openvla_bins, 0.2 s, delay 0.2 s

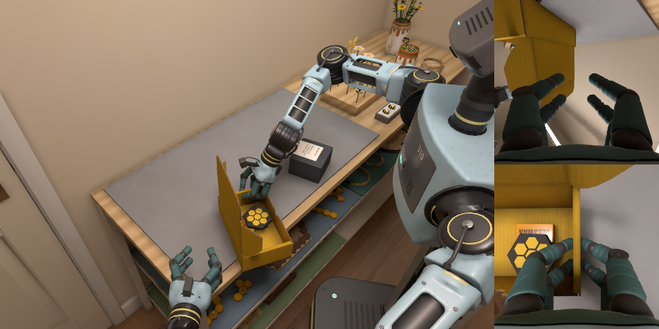R 4 91 1055, -44 75 49, -34 -65 68, 2, tips 19 -9 130, 19 10 130, -19 10 131, -19 -9 131. L -107 210 779, 7 -55 83, -100 -5 5, 34, tips 18 25 131, 19 -25 131, -19 -25 131, -19 25 131. Base. Camera 846, 0 -73 -69

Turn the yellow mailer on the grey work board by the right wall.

133 126 131 128 143 142 0 128 128 128 128 128 128 128 128 128 128 128 128 128 128 128 128 128 128 77 128 128 128 128 128 128 128 128 128 128 128 128 128 128 128
